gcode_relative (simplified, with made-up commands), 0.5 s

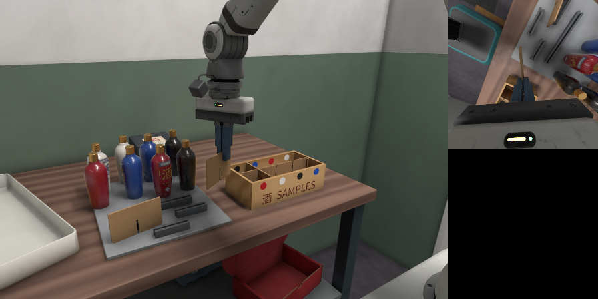R 526 104 135, -2 4 -100, 84 54 0, 2. Base. Camera -11 407 363, 82 -46 -33, -49 -87 0

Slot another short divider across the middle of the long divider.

G91 G1 X31.6 Y-111.2 Z8.6 A2.5 B1.3 C44.7 S0.0
